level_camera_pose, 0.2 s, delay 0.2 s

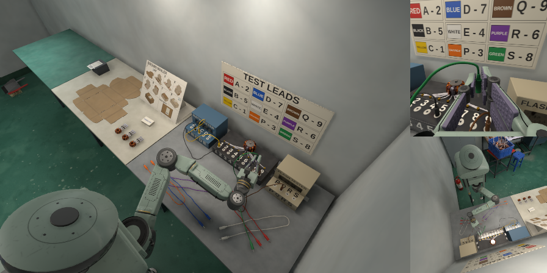R 214 926 613, 50 0 87, 87 -6 -50, 10. Base. Camera 1122, -3 77 64, 100 4 0
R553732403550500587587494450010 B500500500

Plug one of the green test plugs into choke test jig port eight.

R554752405549500587587500451000
